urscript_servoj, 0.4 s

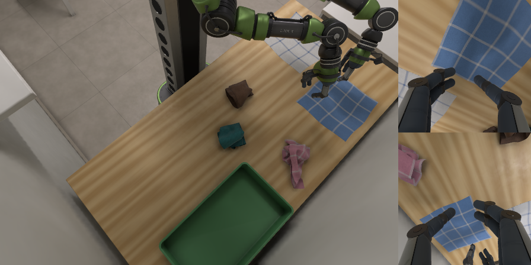R joints -40 20 73 -35 -73 -116, 538 84 938, 0 0 -100, -94 34 0, 33, tips 0 -26 145, 12 24 146, -12 24 146. L joints 14 16 70 40 -79 96, 575 277 885, 0 -1 -100, 43 -90 1, 34, tips 0 26 146, 12 -25 147, -12 -25 147. Torso joints 784. Base. Camera 583 -544 1750, -24 23 -94, 68 73 1
servoj([-0.6916, 0.3428, 1.2708, -0.6185, -1.2695, -2.0195]) # right
rq_move(188) # right
set_thumb([0.000, -0.026, 0.145]) # right
set_index([0.012, 0.024, 0.146]) # right
set_middle([-0.012, 0.024, 0.146]) # right
servoj([0.2431, 0.2736, 1.2189, 0.6999, -1.3804, 1.6687]) # left
rq_move(187) # left
set_thumb([0.000, 0.026, 0.146]) # left
set_index([0.012, -0.025, 0.147]) # left
set_middle([-0.012, -0.025, 0.147]) # left
set_torso([0.784])
set_base([0.000, 0.000, 0.0000])

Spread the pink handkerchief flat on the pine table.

servoj([-0.6922, 0.3461, 1.2637, -0.6221, -1.2701, -2.0195]) # right
set_thumb([0.000, -0.026, 0.146]) # right
set_index([0.012, 0.025, 0.146]) # right
set_middle([-0.012, 0.025, 0.147]) # right
servoj([0.2438, 0.2754, 1.2150, 0.6993, -1.3799, 1.6669]) # left
set_index([0.012, -0.025, 0.146]) # left
set_base([0.009, -0.094, -0.0017])
